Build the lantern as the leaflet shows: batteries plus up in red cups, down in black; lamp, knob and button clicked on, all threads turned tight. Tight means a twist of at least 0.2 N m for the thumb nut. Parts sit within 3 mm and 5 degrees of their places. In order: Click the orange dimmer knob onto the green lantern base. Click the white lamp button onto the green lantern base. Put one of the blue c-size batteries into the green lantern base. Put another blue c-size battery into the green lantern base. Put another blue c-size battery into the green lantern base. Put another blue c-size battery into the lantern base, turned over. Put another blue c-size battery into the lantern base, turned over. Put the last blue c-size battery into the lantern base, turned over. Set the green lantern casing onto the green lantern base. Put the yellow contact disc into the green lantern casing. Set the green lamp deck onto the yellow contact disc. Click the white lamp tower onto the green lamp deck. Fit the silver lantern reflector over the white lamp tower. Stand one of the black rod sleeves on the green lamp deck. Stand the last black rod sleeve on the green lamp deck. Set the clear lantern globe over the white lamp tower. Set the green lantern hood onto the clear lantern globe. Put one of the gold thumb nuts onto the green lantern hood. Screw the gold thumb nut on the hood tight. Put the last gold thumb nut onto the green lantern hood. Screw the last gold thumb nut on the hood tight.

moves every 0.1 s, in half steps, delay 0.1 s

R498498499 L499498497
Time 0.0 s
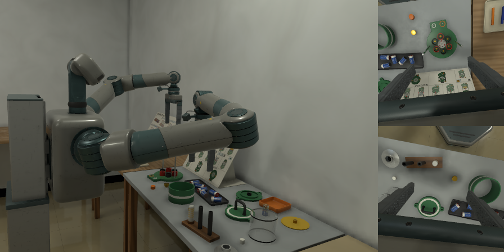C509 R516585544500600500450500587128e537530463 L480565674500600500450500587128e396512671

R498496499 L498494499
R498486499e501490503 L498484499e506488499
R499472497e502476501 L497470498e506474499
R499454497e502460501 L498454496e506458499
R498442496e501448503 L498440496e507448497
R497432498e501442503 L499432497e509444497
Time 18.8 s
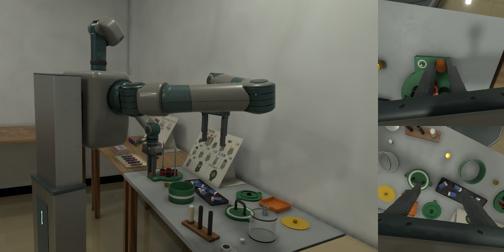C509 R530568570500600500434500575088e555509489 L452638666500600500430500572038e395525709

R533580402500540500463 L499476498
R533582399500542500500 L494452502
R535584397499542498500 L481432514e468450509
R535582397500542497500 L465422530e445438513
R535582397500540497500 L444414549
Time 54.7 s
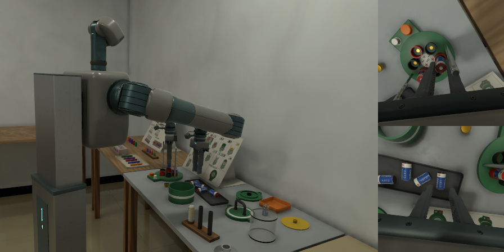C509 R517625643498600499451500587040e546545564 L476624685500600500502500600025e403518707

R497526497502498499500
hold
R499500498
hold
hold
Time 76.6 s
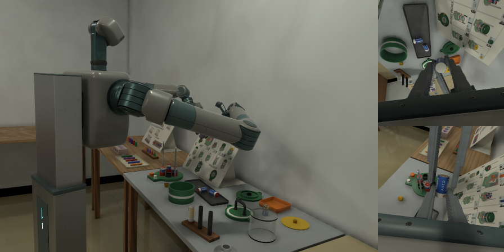C509 R523577654445562556571500570025e555548532 L522571655543579456582485555040e409517704

L496498498500500500460
hold
hold
hold
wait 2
R497498500500500500512
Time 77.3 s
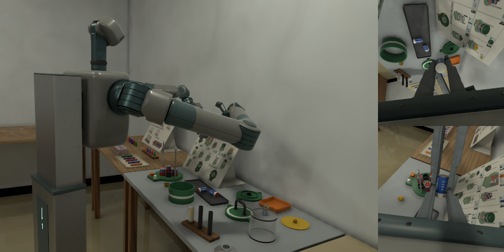C509 R523577654445562556571500570025e555548532 L522571655544579456582485555025e409517704

hold
hold
hold
R503492492 L494490505
R516482478 L485474513e490484504
R525488462498504494500 L470476524503500503500
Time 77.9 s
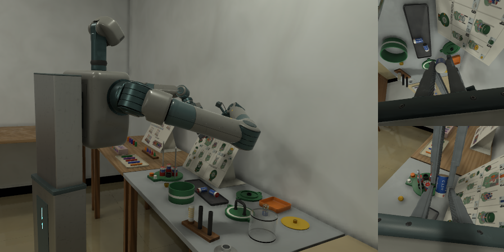C509 R523576654445562556571500570037e555548532 L521571655543579456582485555025e409517704

R526514445488508484500 L454504532511504509500
R524548434481514472500 L441546539519508518500
R525574425477516464500 L432584544524510524500
R524590421474516461500 L428606545527510527500e504506499
R525594417474516461500 L426614546529510527500
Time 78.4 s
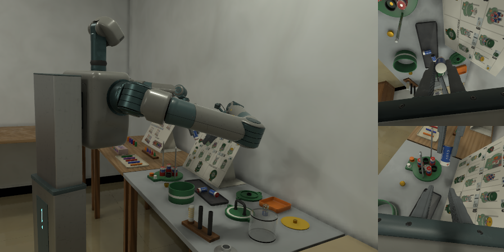C509 R529583642459574553576495565037e557544523 L511577663534586463586488550025e405514706

R524592415473516460494 L426616546532510528500
R524590415473514460500 L425614548534510526500
R524590415473514460500 L426614546532510525500e514516495
R524590415473512460500 L427612548532510525500e519514494
R525588414473512460500 L432608547532508525500
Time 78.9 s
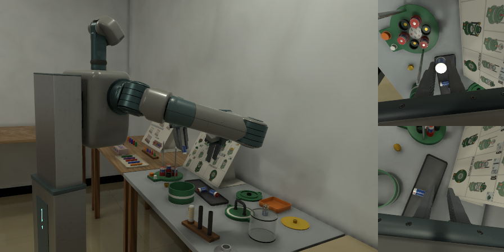C509 R534603625488591541580485558031e557542514 L496602672514597481591495542025e406516706

R524588412473512460500 L438600541533508522500
R522584416471512461500e495518510 L451586532529506517500
R520578426471510461500 L467570521
R516566443477508467500 L482550510510502505500
R508560464484504479500 L493530504
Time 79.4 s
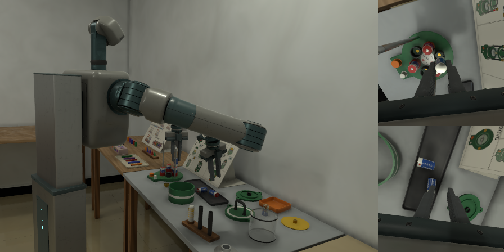C509 R540621608517596522579473556031e556545513 L486621679501600499593499537025e410520704

R504548480
hold
R499512496499500498500
hold
hold
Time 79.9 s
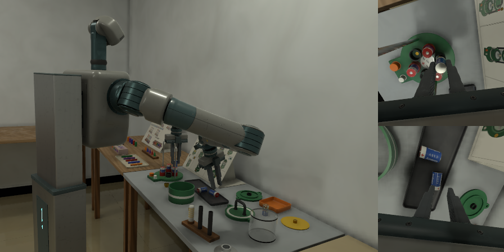C509 R541629605523596517577471556031e555550515 L486624680501600500593499537025e411522704

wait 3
R497500500 L496500498
R497504500 L494504500
R497508500 L494508500
R497512500 L496510501498500501500
R497512500 L496510501
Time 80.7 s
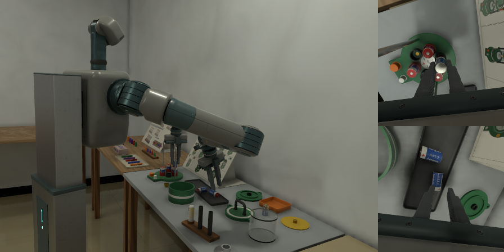C509 R541630605524596517577471556031e555550515 L486625680501600500593499537025e411523704

R497512500500502500500 L497510500
R497512500 L497510500
R497512500 L499510498
R499514498 L499510498
R499514498 L499510498
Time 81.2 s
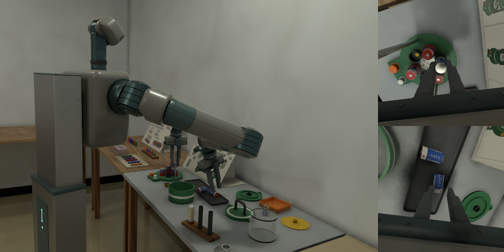C509 R540633605524596517578471556031e554552515 L485627680500600499593500537025e411525703

R499514498 L497512500
R497512500 L497512500
R497512500 L497512500
R497512500 L497510500
R499512498 L497508500
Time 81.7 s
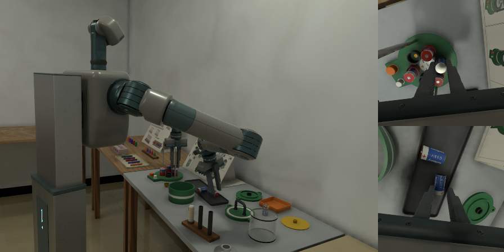C509 R540636605524596517578471556031e554554516 L485630680500600500593500537025e411527703

R499512498
R499514498 L499502498
R497514500
R497512500
hold
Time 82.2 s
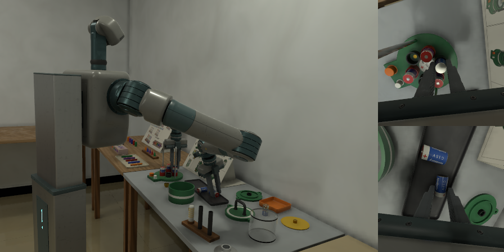C509 R540639605524596517578471556031e553555516 L485631680500600500593500537025e411528703

hold
hold
R497498500500500500469 L497498500500500500510
L497498500500500500507
hold
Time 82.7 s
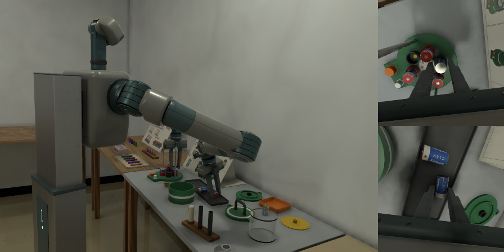C509 R540640605524596517578471556026e553556516 L485631680500600500593500537035e412528703

hold
R499496498 L499496498
R498478501 L499478498
R498454504501500502500 L499458498502500499508e500472503
R490430525509498511500 L500438497500502497500
R481416546517494522500e513460497 L505428496498504494500
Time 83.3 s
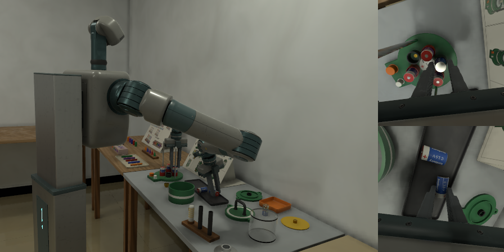C509 R540637605523596517578471556025e553555516 L486629680500600500593500537036e411526703

R474404571523492533500e514456498 L519414486492512488500
R470398585527490537500 L534404478488518481500
R467392593529490539500 L549394471486524475500
R466390594529488539500 L553388467485526471500
R466388594529486539500 L556382464484528469500e480472507
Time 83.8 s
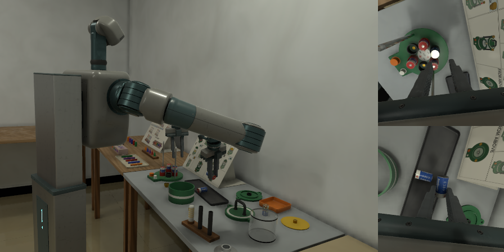C509 R536619618502595531580479556025e556547515 L490612677509599494596493529040e407517705

R467388593529486539500 L556380464482528470500e481472506
R467386593527486540500 L558380463481526469500e487476503
R467388593527486540500 L558380463479524470500
R467386593527484540500 L558380463478524469500
R467388590527484537500 L556378464478524469500
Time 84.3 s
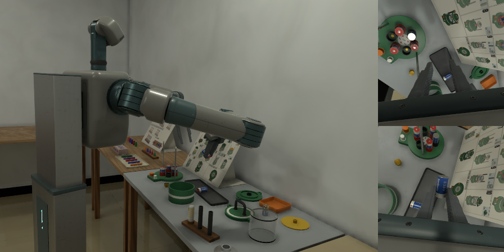C509 R529596638473584547579491561025e557543521 L503587670527594479596475512040e403511707

R469398577527482537500 L554382461476522470500
R473414563526484536500 L551390461476520470500e509506498
R482444540519488528500 L545424463479516476500
R490470519 L536462468485512483500
R495490504505498506500 L523490477492506491500
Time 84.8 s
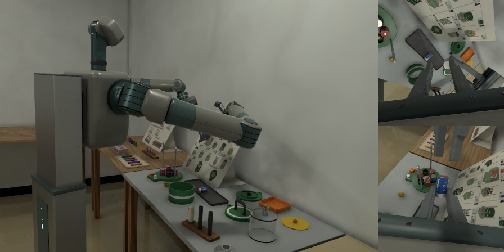C509 R523577653447564555572500569025e555546531 L514565662541582460590456503040e403511707

hold
hold
hold
hold
hold
